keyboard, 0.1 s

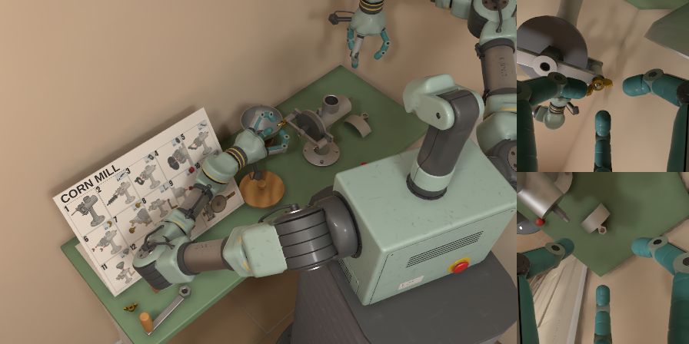R 284 959 1160, 0 100 0, 51 0 86, 68, tips 0 -42 146, 37 21 146, -36 21 147. L 52 1067 994, 66 7 75, -49 80 35, 38, tips 0 30 134, 22 -13 132, -22 -13 133. Base. Camera 1227, 0 79 62, 100 0 0

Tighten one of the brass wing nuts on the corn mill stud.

R> x1 L> x2 thumb 0 -1 0
